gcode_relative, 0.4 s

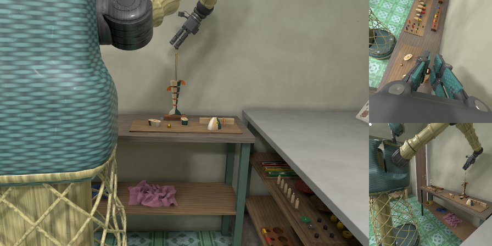R 840 -378 406, 0 63 -78, 100 -2 -1, 12. Base. Camera -826 -316 463, 96 -7 -28, -6 -100 3

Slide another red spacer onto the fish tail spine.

G91 G1 X12.6 Y0.1 Z0.3 A0.3 B-0.3 C0.5 S0.1
